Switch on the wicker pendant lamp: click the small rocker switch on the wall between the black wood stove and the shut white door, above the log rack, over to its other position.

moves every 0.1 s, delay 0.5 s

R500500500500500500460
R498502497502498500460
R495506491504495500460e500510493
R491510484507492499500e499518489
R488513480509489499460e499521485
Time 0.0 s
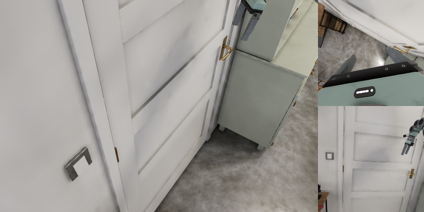C547 R586651497480598496488501599110e642592467

R485515476511487500460e498523481
R483515475512486501460e500527485
R483515473512486501460e500530490
R483515473512486501460e499529489
R482515471512485501460
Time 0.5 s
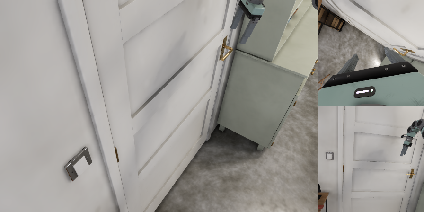C547 R584654493481598502480494598091e642596465

R481514470512485502460
R482513470512486502460
R481511470512486503460
R480510468512485504466
R481511468512485504500
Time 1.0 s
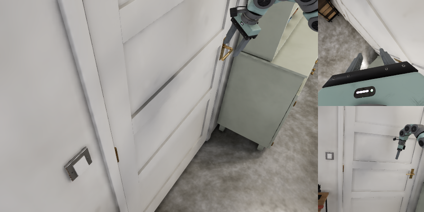C547 R575661479477596518456473586057e641610457

R481510466512485504500
R480508465512486505500
R481507465511486505500
R482507463511485506500
R482507462512485506500
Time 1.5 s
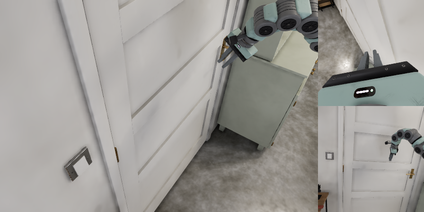C547 R565668463467589531438454563012e640621443

R483507460512485506500
R482505458511485507500
R484506459510486507500
R486505460510486507500
R488503463509487507500
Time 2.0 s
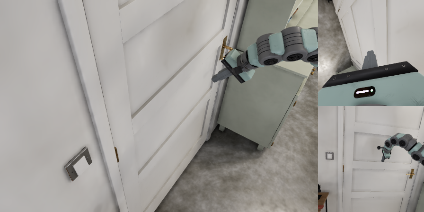C547 R556672444451578538429439534000e643631428

R492503470507490506500
R493501477505493505500
R496500487503496503500
hold
hold
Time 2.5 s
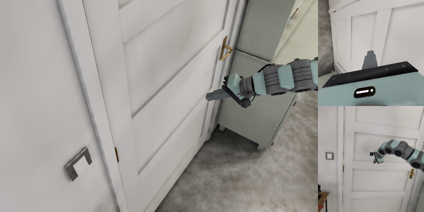C547 R547675422433565537431428503000e647639413

R500500500
hold
hold
B503495503
B507487508
